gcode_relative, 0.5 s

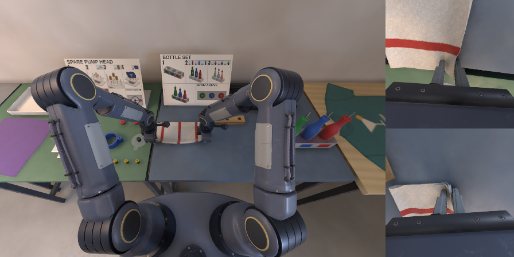R 474 -66 14, 8 0 -100, -100 -2 -8, 11. L 470 208 14, 7 0 -100, -100 -2 -7, 18. Base. Head 0 55. Camera 43 0 734, 57 0 -82, 0 -100 0

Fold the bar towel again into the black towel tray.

T1 G91 G1 X1.8 Y0.0 Z-0.2 A-0.1 B0.4 C0.0 S4.9
T2 G91 G1 X1.7 Y0.1 Z-0.3 A0.0 B0.0 C0.0 S0.0
